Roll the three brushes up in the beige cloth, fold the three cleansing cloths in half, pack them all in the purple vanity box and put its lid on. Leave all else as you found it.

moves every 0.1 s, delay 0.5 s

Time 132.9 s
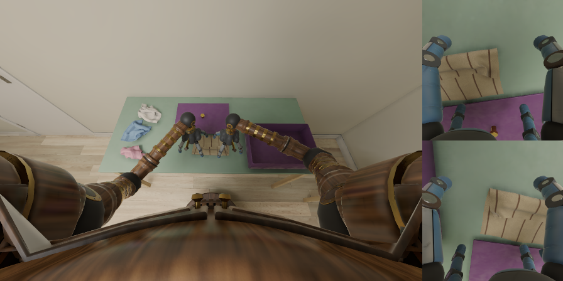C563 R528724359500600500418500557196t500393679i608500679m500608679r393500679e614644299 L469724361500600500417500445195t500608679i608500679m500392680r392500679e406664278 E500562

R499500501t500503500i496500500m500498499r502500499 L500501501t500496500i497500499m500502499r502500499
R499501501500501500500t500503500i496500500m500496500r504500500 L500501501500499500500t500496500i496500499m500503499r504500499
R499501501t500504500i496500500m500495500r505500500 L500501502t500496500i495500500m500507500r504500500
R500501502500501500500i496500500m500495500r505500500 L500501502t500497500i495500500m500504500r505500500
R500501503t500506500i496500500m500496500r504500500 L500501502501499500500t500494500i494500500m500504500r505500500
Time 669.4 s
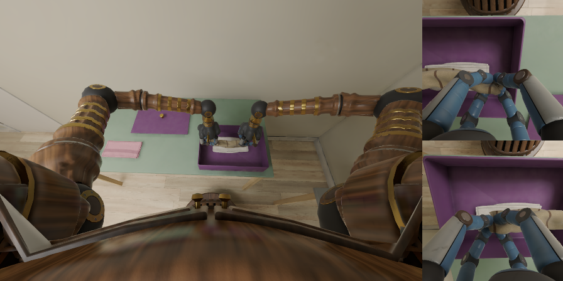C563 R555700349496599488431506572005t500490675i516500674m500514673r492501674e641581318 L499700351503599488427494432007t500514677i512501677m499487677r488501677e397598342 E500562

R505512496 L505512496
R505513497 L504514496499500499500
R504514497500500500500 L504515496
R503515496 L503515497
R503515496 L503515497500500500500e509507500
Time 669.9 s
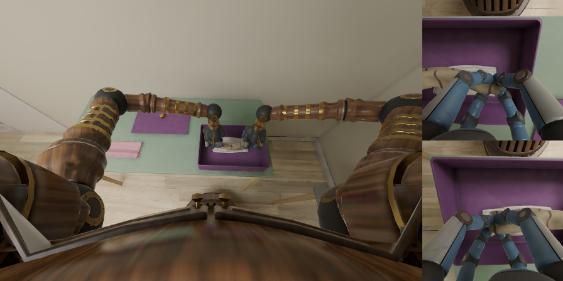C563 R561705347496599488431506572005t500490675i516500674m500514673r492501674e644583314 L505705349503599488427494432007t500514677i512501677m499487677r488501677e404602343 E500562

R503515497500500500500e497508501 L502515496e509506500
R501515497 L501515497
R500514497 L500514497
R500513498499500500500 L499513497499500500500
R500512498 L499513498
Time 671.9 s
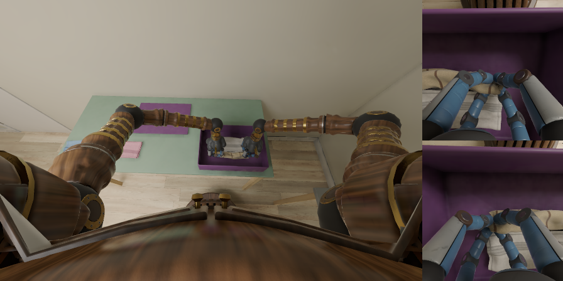C563 R565733343496598479431512571005t500490675i515500674m500514673r492501674e638601313 L508733344503598479426488433007t500514677i512501677m499487677r488501677e414619338 E500562

R499504493497499500500 L499505494496500500500
R499505493496500500500 L499504493497500500500
R499505493496500500500 L499505493497500500500
R499504494496500500500 L499505493496500500500
R499504494496500500500 L499504494496500500500
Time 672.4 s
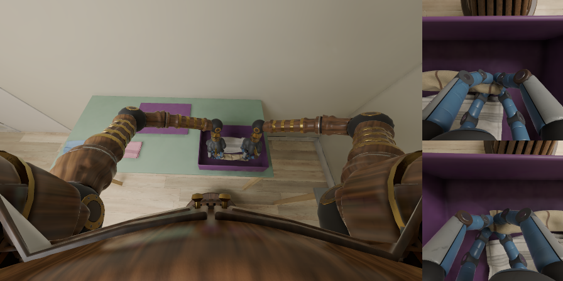C563 R565736339496596472431517570005t500490675i515500674m500514673r492501674e636603314 L508736341503596472426483434007t500514677i512501677m499487677r488501677e416621337 E500562

R499503495497500500500 L499503496497500500500
R499502497498500500500 L499503496498501500500
Lt500486491i478499486m501522486r522499485
R499499499 Lr523499485
Lt500485490i477499485m501523485
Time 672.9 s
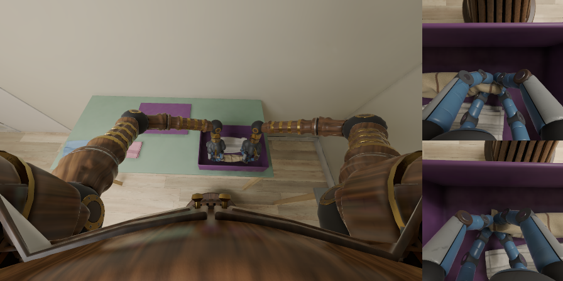C563 R565739336496594465431522569005t500490675i515500674m500514673r492501674e634606314 L508739338503594465427478436007t500514677i512501677m499488677r488501677e418624335 E500562

Lr524499484
Lt500484490i476499484m501524484r525499483
hold
R498499499 Li475499484m501525484
L498500499t500483489i475499483m501525483r526499482
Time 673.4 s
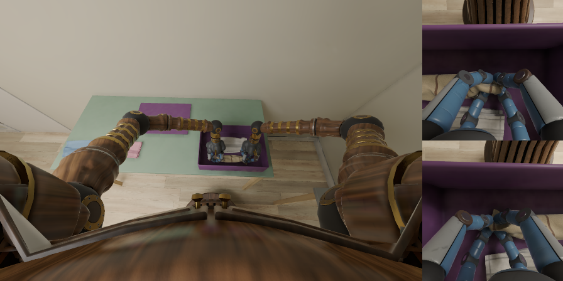C563 R565740335495593463431524568005t500490675i515500674m500514673r492501674e633608314 L508740337502593463426477437007t500514677i512501677m499487677r488501678e418625334 E500562

R498499499
hold
hold
hold
hold
hold
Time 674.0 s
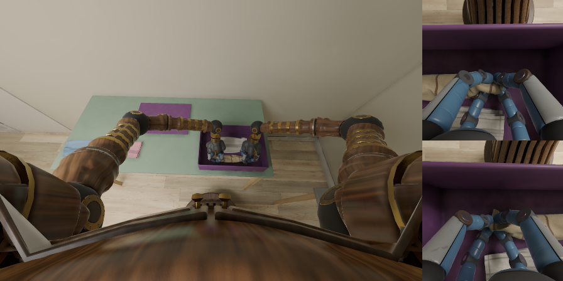C563 R564740335495593463431524568005t500490675i515500674m500514673r492501674e633608314 L508740337502593463426477437007t500514677i512501677m499488677r488501678e418625334 E500562

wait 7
L498499499
Lt500485491i477499485m501523485r524499484
R500499499 Lt500489494i483499490m501517490r518499489
Rt500511493i485500491m500487492r517499489 L498499499t500491494i485499491m501515491r516499490
R500498499t500508495i489500494m500491495r513499492 Lt500493496i489499494m501511494r511499493
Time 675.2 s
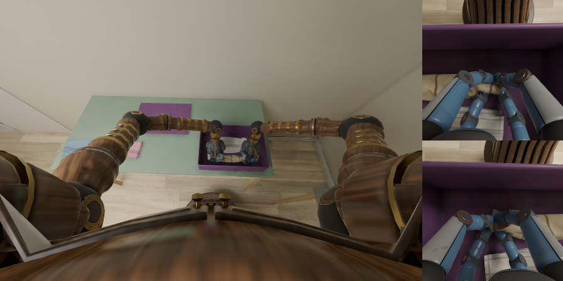C563 R564740335495593463431524568005t500490675i515500674m500514673r492501674e633608314 L508740337502593463426477437007t500514677i512501677m499487677r488501677e418625334 E500562

R500498499t500507496i490500495m500492496r511499493 L498498499t500499499i498499499m501502499r502499498
R501498499t500503498i493500497m500495498r507499496 L497498499t500506501i508499501m501492501r492498500
Rt500495501i500500501m500502502r496499501 L497498499t500504501i506499502m501494502r494498501
R501498499t500487503i508500504m500509505r485499504 L497498499t500509502i513499502m500488502r488499502
R501498499t500489503i506500504m500508505r487499504 Lt500503500i505500501m500495501r495500501
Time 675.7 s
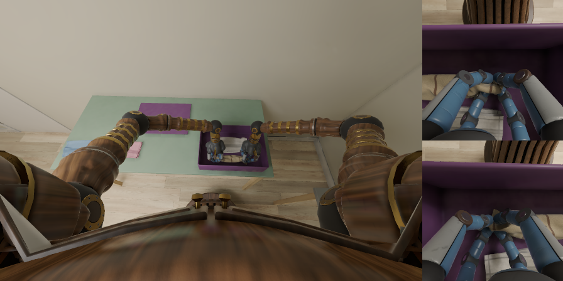C563 R564740335495593463431524568005t500490675i516500674m500514673r492501674e633608314 L507740337502593463426477437007t500514678i512501677m499487677r488501678e418625334 E500562

R501498499t500488502i511500503m500511504r485499503 L498499499t500507500i508500500m500492500r492500500
R501499499t500496501i504500502m500504502r494499502 L497498499t500502500i501500500m500498500r499500500
R501499499t500493501i508500501m500508501r492500501 Lt500507500i506500500m500494500r494500500
R501498499t500498500i503500500m500503500r497500500 L497499499t500502500i503500500m500498500r497500500
R502498499t500493500i507500500m500507500r493500500 L497499499t500507500i508500500m500493500r492500500
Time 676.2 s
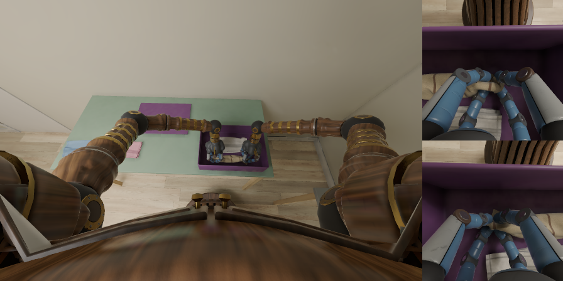C563 R565739335495593463431524568013t500484677i517500676m500517675r487501675e634607314 L506739337502593463426477437020t500520679i519500679m500480679r480500678e417625334 E500562

R502498499t500499500i501500500m500502500r498500500 L497498499t500502500i503500500m500497500r497500500
R502499498t500494500i506500500m500506500r493500500 L497498500t500507500i507500500m500492500r493500500
R502499499t500498500i502500500m500502500r498500500 L496499500t500502500i502500500m500497500r498500500
R502498499t500493500i507500500m500507500r493500500 L496499500t500507500i507500500m500493500r493500500e502497503
R502498499t500498500i502500500m500502500r498500500 L497499499t500502500i503500500m500497500r497500500
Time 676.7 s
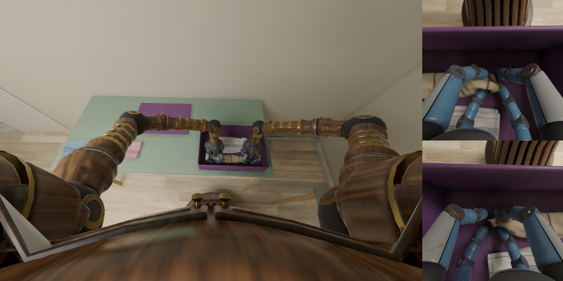C563 R566739335495593463431524568037t500471679i528500679m500528679r472500679e635607314 L505739337502593463426477437035t500528679i527500679m500473679r473500678e416625334 E500562

R502498499t500494500i507500500m500507500r493500500 L497498500t500507500i507500500m500493500r493500500
R501498500t500499500i502500500m500502500r498500500e498498504 L497498499t500502500i503500500m500497500r497500500
R501497500t500493500i507500500m500507500r493500500 L497498500t500507500i507500500m500493500r493500500
Ri506500500m500506500 L497498500
R500497501r495500500 L497497500t500504500
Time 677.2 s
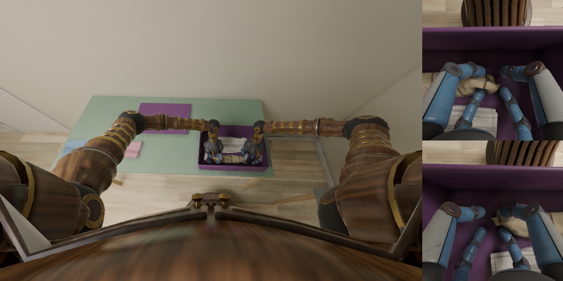C563 R568738335495593463431524568049t500466679i534500679m500534679r466500679e636606313 L504738337502593463426477437049t500534679i534500679m500466679r466500678e415624335 E500562

R500496501 L498496500
R500494501 L498494500
R500492501501500500500 L498493501
R500491501 L499492502501500500500
R500491501501500499500i499500500m500499500 L499490502t500499500
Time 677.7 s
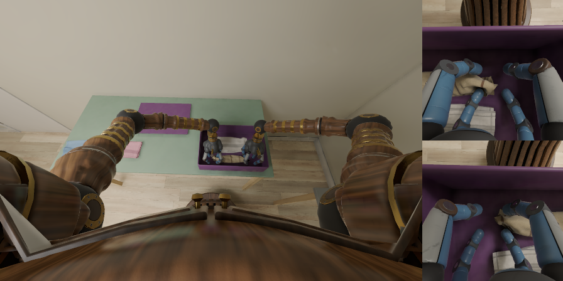C563 R569737335495593463431524568064t500458679i541500679m500541679r459500679e636605313 L503738338502593463426477437065t500543679i542500679m500458679r458500678e414623335 E500562

R500489502502500499500r501500500 L499488502502500500500t500497499i496500499m500504499r504500499
R499486503503500500500t500501500 L499486503503499500500t500499500i499500500m500501500r501500500
R499483504503500500500 L500484504504499500500t500498499i497500499m500503499r503500499
R499480505504500500500i499500500m500499500r501500500e505486501 L500481505504500500500t500500501i500500501m500500501r500500501
R499478507504500500500t500501500e505483502 L500478506504500500500t500498500i497500500m500503500r502500500
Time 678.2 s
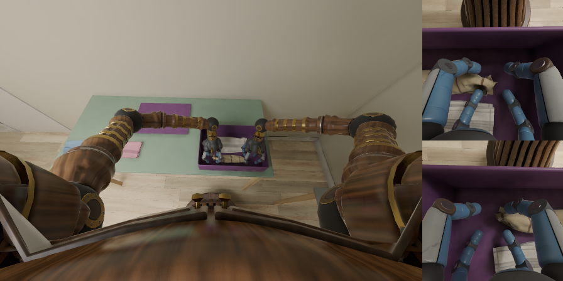C563 R569734336495593464431523568068t500456679i544500679m500544679r456500679e637603313 L503735339502593463426477437068t500544679i544500679m500456679r456500678e412622335 E500562

R498477507504500500500t500501500m500499500r501500500 L501477507504500500500t500500501i500500501m500500501r499500501
R497478507504500500500 L501478507504500500500e498485508
R496478507504500500500 L501478507504500500500r499500500
R495478508505500500500 L500479507504500500500i501500500m500499500
R494478509505501500500t500501500i499500500m500499500r501500500 L499478509505500500500t500499500i500500499m500500499r501500500
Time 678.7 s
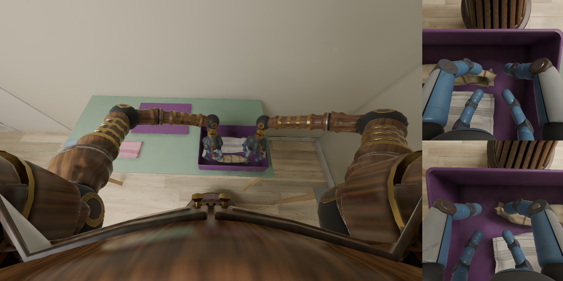C563 R570727339496595469431520569066t500457679i543500679m500543679r457500679e640597313 L503727341503595469426481435063t500542678i541500678m500459678r459500678e409617337 E500562

R492477510505501500500t500503499i495500499m500495499r504500499e500485505 L497477511505500499500i499500500m500501500
R490475512505500499500t500501500i499500500m500499500r501500500 L496476512505500499500i499500500m500501500
R488476513505500499500 L495476512505500500500
R487477513505500500500i500500501m500501500 L494477513505500500500r501500500e496482506
R488479512505500500500 L495479512505500500500
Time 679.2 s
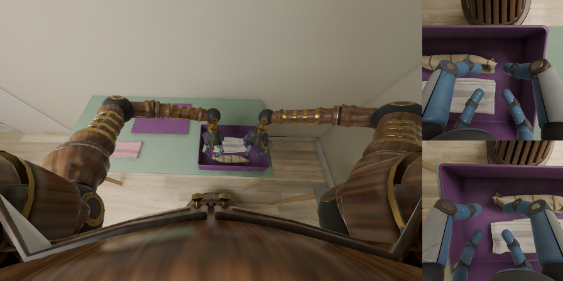C563 R568715344496597477431514571065t500458679i542500679m500542679r458500679e644588312 L503715346503597477427486433063t500542679i541500679m500459679r458500679e406609340 E500562

R490482510505500500500 L496482510505500500500
R492486507504500500500 L497487507504500500500
R494491504503500500500 L498491504503500500500
R496495501 L498495501
R498498500501500500500
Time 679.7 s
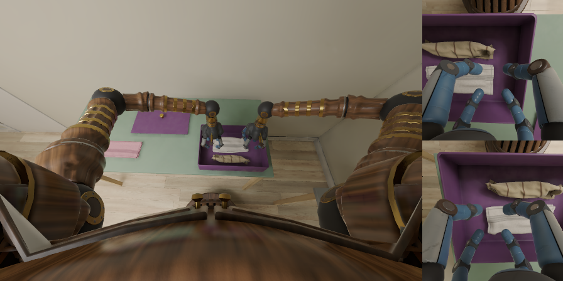C563 R563703351496599487431507572062t500459679i541500679m500540679r460500678e644581315 L502703353503599486427493432062t500541679i540500679m500459679r459500679e402601343 E500562

hold
hold
hold
L499499499 B500503500
B500511500
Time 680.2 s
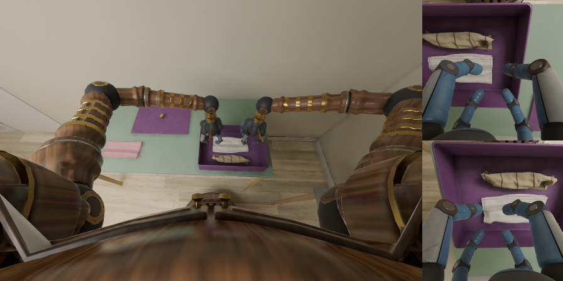C563 R560696356497600493431503573062t500459679i540500679m500540679r460500678e643578316 L501696357503600493427497432062t500541679i540500679m500459679r460500679e400596344 E500562

B500520499
Rt500501500 B500529498
B499537499
B499545499
B499551498
B500556497
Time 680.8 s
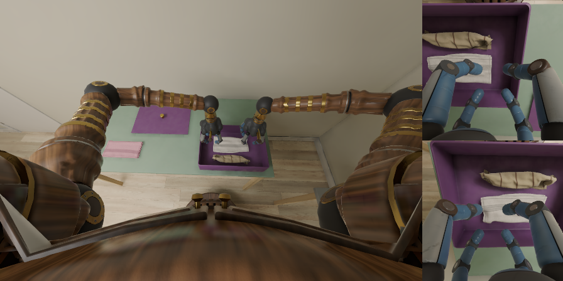C563 R559697356496600493431502573062t500459679i540500679m500540679r460500678e642578316 L500696357503600493427497432062t500541679i540500679m500459679r460500679e399596344 E500562

B499560498
B499564498
B499568498
B500570497
B500570497
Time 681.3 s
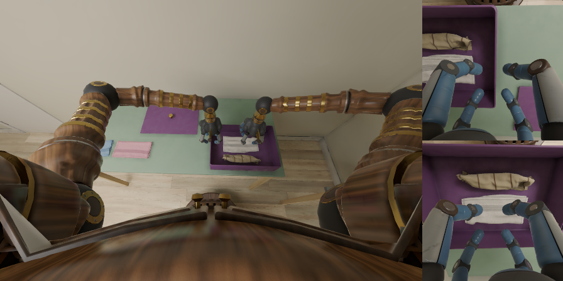C563 R559696356496600493431502573061t500460679i540500679m500540679r460500678e643578316 L500696357503600493427497432062t500541679i540500679m500459679r460500679e399596343 E500562

B499569498
B499567498
B499564498
B499560498
B499556498
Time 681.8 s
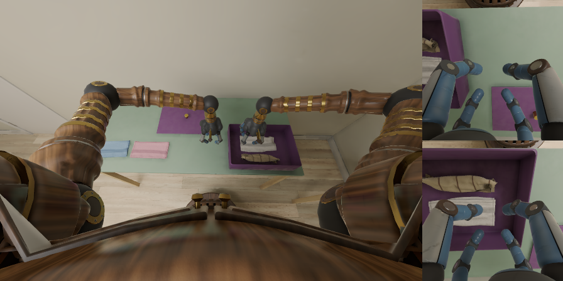C563 R559696356496600493431502573061t500460679i540500679m500540679r460500678e643578316 L500696357503600493427497432062t500541679i540500679m500459679r460500679e400596344 E500562

B500550498
B500543498
B500535499
B499528499
B499520499
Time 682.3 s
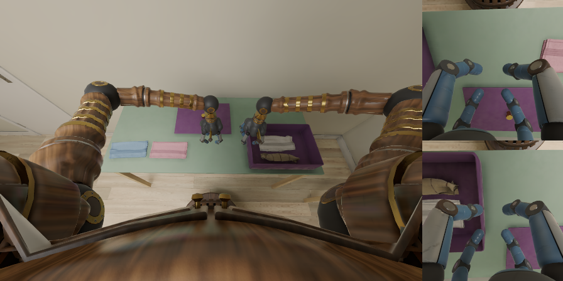C563 R560696356497600493431503573061t500460679i540500679m500540679r460500678e644578316 L501696357503600493427497432062t500541679i540500679m500460679r460500679e401596344 E500562

B500511499
hold
hold
hold
hold
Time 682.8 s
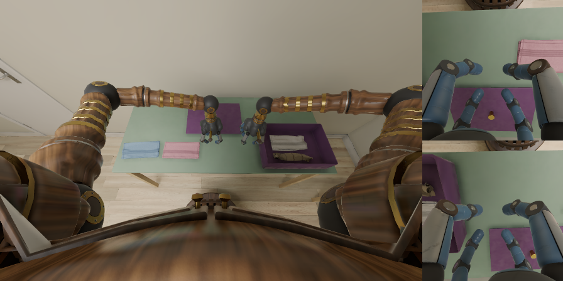C563 R560696356497600493431503573061t500460679i540500679m500540679r460500678e645578316 L501696357504600492427497432062t500541679i540500679m500460679r460500679e402596343 E500562

hold
hold
R494499499m500499500r501500500 L494500499t500499500i499500500m500501500r501500500
R490501500 L491501500
R482502502 L484501501
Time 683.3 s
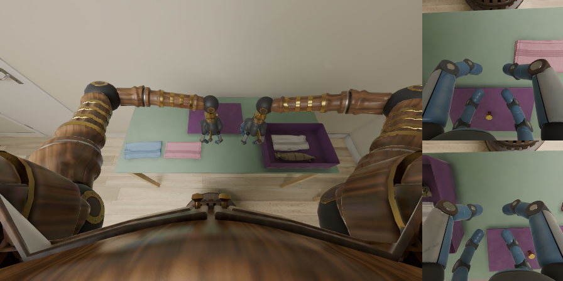C563 R560696356496600493431503573061t500460679i540500679m500540679r460500678e643578316 L501696357503600492427497432062t500541679i540500679m500460679r460500679e400596344 E500562

R474502502500499500500 L477502502500499499500
R467503503e477510521 L470503502
R462504504i499500499r499500500e473511523 L465505502t500499500e475496489
R457505504500499501500t500501500r500500501e470513523 L461505504500499500500e473495487
R455505504e467515523 L460505504e471497484
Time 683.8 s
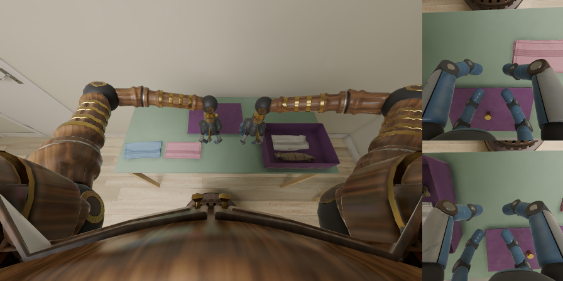C563 R558697356496600493431502573060t500460679i540500679m500540679r460500678e642578317 L499697358503600493427497432060t500540679i540500679m500460679r460500679e399596343 E500562

R455505505r501500500e464515523 L459506504e471498483
R454506505e463515522 L459507504500499500500e473497483
R456507506501499501500e463514519 L460507505e475497483
R458508505e464514517 L462508505500499499500e478498483
R463507505e466512514 L466507505
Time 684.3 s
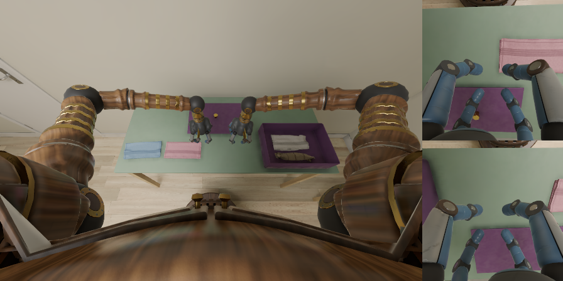C563 R540699358496600493430502572060t500460679i539500679m500540679r460500679e630584328 L483699360504600493428498431059t500539679i540500679m500460679r461500679e385595337 E500562

R467507504e469512511 L470507504
R471508504m500499500e471511509 L473508504i499500500m500501500r501500500
R473510504e472511508 L475509504
R474511505 L476511505
R474512506 L476512505
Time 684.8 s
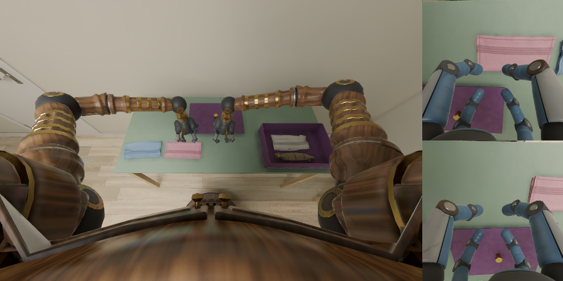C563 R516703362496600493430502571059t500461679i539500678m500540679r461500679e611591339 L462703363506600493429499430059t500539679i540500679m500460679r461500679e370593327 E500562

R474513506501500500500 L476513505501500501500
R474514505t500501500i499500500m500499500r501500500 L477514505t500499500
R476515504t500503499i496500499m500496499r504500499e471510503 L478515505500500501500t500496499i495500499m500505499r504500499
R477516504t500501500i499500500m500499500r501500500e470509503 L479516504t500499500i499500500m500501500r501500500
R479516504 L481516504
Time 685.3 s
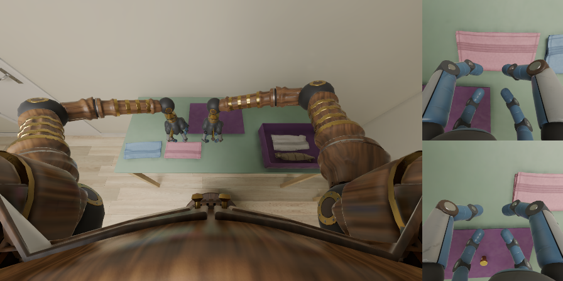C563 R500708365496600492430502571058t500461679i539500678m500539679r461500679e595597344 L446708366506600493429499430058t500539679i539500679m500461679r461500679e363593320 E500562

R481515504 L483516503e501506498
R484515503501499500500 L485515503t500501500
R486515502 L487514502501500501500
R489514501r500500501 L490514501
R492513500500500500500 L493513500
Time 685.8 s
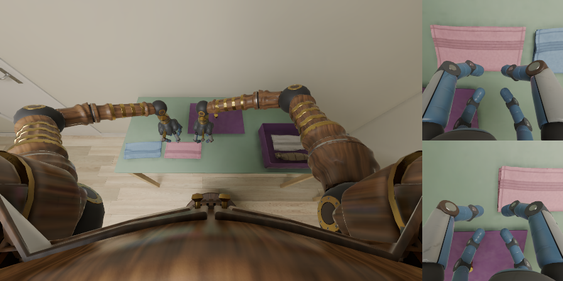C563 R486717369496600493430502571054t500463678i537500678m500537678r463500678e580603346 L434717369505600492429498430053t500536679i536500678m500464678r463500678e360596315 E500562

R496512500r501500500 L495512499500499501500t500499500
R497512498 L497512499
R498513498501501499500 L498512499501500501500
R498513499 L499512498
R498512499 L498512498500500501500
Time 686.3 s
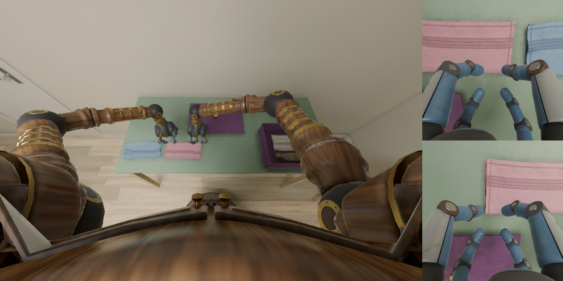C563 R477726370497600493429503570055t500462679i537500678m500537678r462500679e568609345 L426726371505600493429498430056t500538679i537500679m500463678r463500678e360600313 E500562

R499510498t500501500i499500500m500500501e490504498 L499510499e507505506
R500507498t500503499i497500499m500497499r505500498 L500507499500500501500i499500500m500501500r501500500
R501504500t500501500i499500500m500499500r501500500 L500504499
Ri500500501
R500499499r498500501
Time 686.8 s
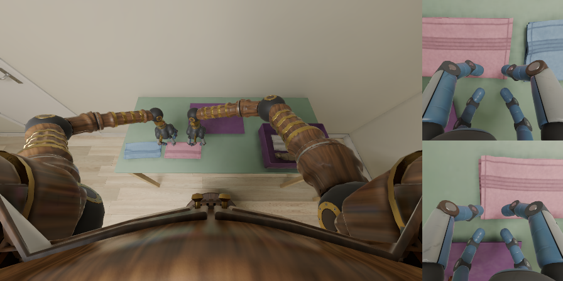C563 R474733371498600493430504571055t500462679i537500678m500537678r463500679e562614343 L423733371504600493429498429055t500537679i537500679m500463678r463500678e362604312 E500562

hold
R501499499500500499500 L501499499
hold
hold
hold
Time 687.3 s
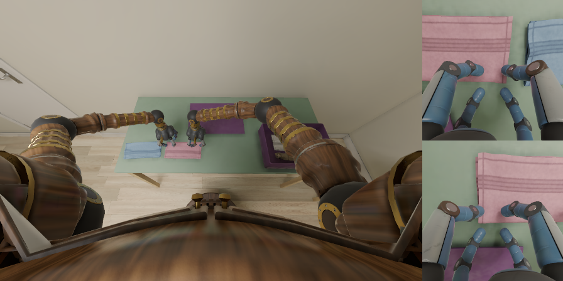C563 R474737371498600493430504571053t500464679i536500678m500536678r465500678e560615342 L422737371502600493429497429054t500537679i537500678m500463678r464500678e363606313 E500562

hold
R502499498 L502499499
L503498499
R502499499
hold
hold
